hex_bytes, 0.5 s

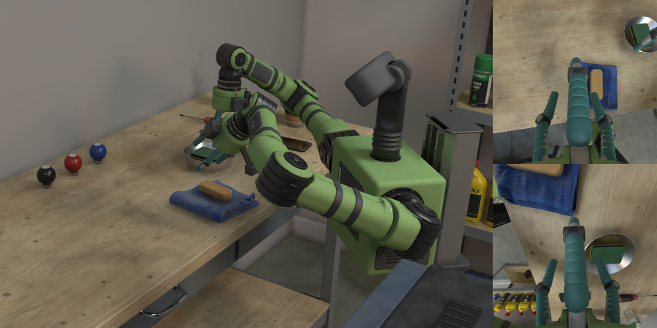R -29 774 1926, -5 99 -9, -100 -5 1, 82. L -70 730 1709, -53 71 46, 30 -35 89, 68. Camera 894, 2 40 92, 100 -4 0

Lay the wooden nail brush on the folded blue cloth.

done
